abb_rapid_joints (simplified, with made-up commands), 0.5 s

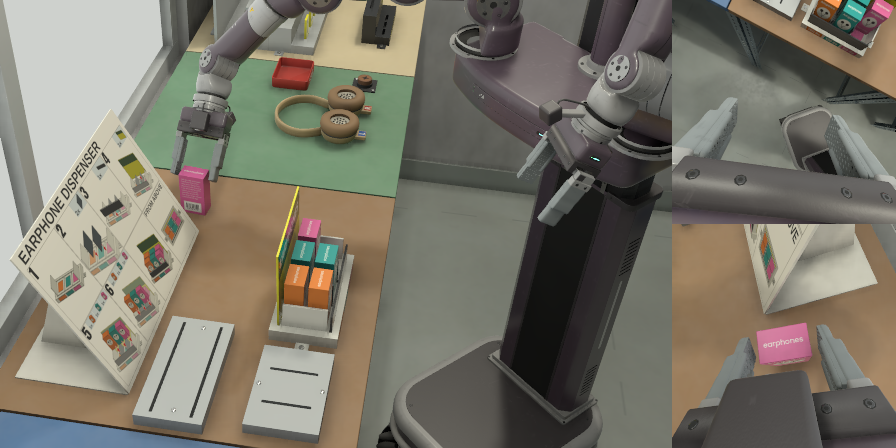R joints 42 82 8 50 -119 -51 53, 561 -440 908, 54 43 -72, 63 -78 0, 69. L joints 19 -8 13 145 59 22 79, 328 203 1164, 38 -21 -90, -48 -88 0, 94. Torso joints 847. Base. Camera 1243 855 1958, -49 -60 -63, -80 60 5
T_ROB_R: MoveAbsJ [42.5,82.0,8.0,50.5,-118.8,-51.5,53.4], v10, fine, tool0;
T_ROB_R: g_MoveTo 68.6;
T_ROB_L: MoveAbsJ [19.0,-7.7,12.6,145.2,58.7,22.3,78.5], v10, fine, tool0;
T_ROB_L: g_MoveTo 94.0;
Set_torso [846.9];
Set_base [0.0,0.0,0.0];

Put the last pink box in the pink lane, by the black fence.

T_ROB_R: MoveAbsJ [42.5,82.2,7.8,50.2,-119.1,-51.7,53.9], v10, fine, tool0;
T_ROB_R: g_MoveTo 62.6;
Set_base [0.0,-0.1,0.0];
